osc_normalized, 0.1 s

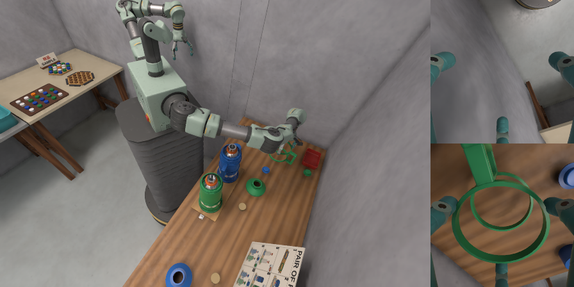R 584 -369 128, 0 0 -100, -86 51 0, 110, tips 0 -66 148, 53 30 147, -54 30 147. L 300 401 399, 0 0 -100, -86 -52 0, 120, tips 0 68 147, 59 -34 147, -59 -34 147. Base. Camera -156 -775 1025, 34 53 -78, 86 -50 4

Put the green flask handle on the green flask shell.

[-0.090, 0.055, 0.109, -0.003, -0.002, 0.042, -0.34, 0.000, 0.000, 0.000, 0.000, 0.000, 0.000, 0.000, 0.000, 0.000, -0.004, 0.000, 0.001, 0.000, 0.000, 0.000, -0.69, 0.000, 0.000, 0.000, 0.000, 0.000, 0.000, 0.000, 0.000, 0.000, 0.000, 0.000, 0.000]
